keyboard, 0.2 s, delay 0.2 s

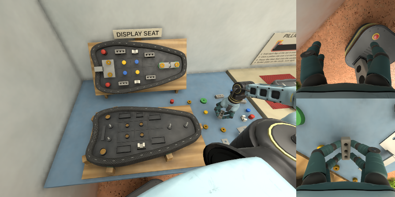R 448 623 399, -1 100 0, 80 1 -60, 15, tips 18 -15 129, 19 16 130, -19 16 130, -19 -15 130. L -287 967 -219, 0 100 0, 54 0 84, 112, tips 19 66 131, 19 -66 131, -19 -66 131, -19 66 131. Base. Head -29 50. Camera 1453, 0 77 64, 100 0 0

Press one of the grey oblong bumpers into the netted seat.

R> a50 r21 s3 q12 x14
